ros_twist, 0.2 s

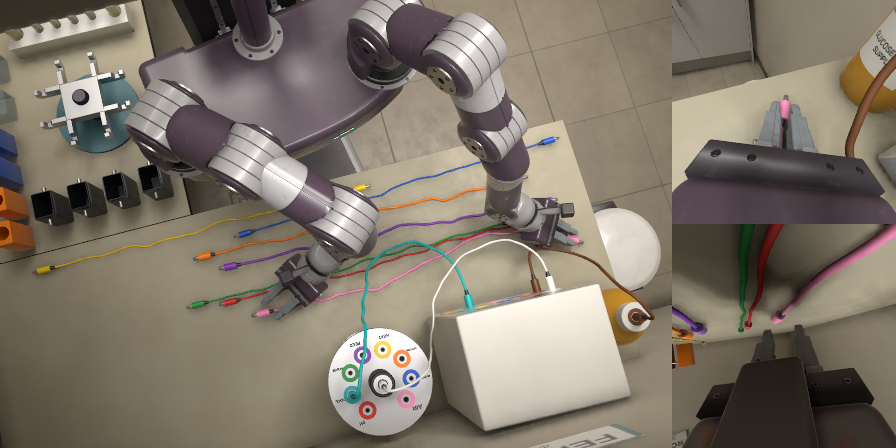R 368 -184 46, 24 -79 -57, 95 30 -1, 31. L 495 462 18, 55 62 -55, 75 -66 1, 14. Base. Camera 438 -78 1343, -13 6 -99, 41 91 0

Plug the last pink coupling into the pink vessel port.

right_twist: {linear: {x: 0.005, y: -0.063, z: -0.060}, angular: {x: -0.01, y: 0.03, z: -0.02}}
right_gripper: {position: 0.031}
left_twist: {linear: {x: 0.002, y: 0.000, z: -0.001}, angular: {x: 0.00, y: 0.00, z: 0.00}}
left_gripper: {position: 0.000}
cmd_vel: {linear: {x: 0.000, y: 0.000}, angular: {z: 0.00}}
